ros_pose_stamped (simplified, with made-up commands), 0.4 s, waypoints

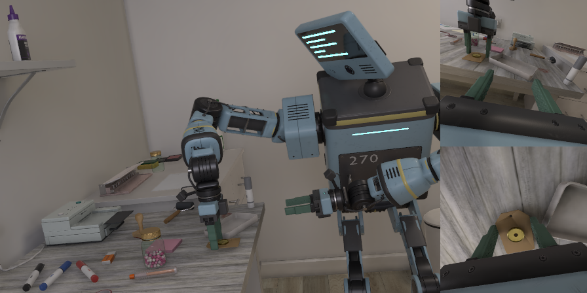R 498 -502 22, -1 0 -100, -100 -1 1, 60. L 361 -299 58, 1 -100 -7, -100 -1 0, 72. Camera 1734 -207 494, -97 -19 -16, -17 97 -14
right_pose: {position: {x: 0.4983, y: -0.5023, z: 0.0224}, orientation: {x: 0.712, y: -0.703, z: -0.004, w: 0.002}}
right_gripper: {position: 0.0604}
left_pose: {position: {x: 0.3613, y: -0.2990, z: 0.0577}, orientation: {x: 0.519, y: -0.516, z: 0.484, w: 0.480}}
left_gripper: {position: 0.0720}

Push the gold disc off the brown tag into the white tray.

right_pose: {position: {x: 0.4525, y: -0.4772, z: 0.0480}, orientation: {x: 0.711, y: -0.703, z: -0.004, w: 0.002}}
right_gripper: {position: 0.0545}
left_pose: {position: {x: 0.3614, y: -0.3171, z: 0.0499}, orientation: {x: 0.519, y: -0.516, z: 0.485, w: 0.479}}
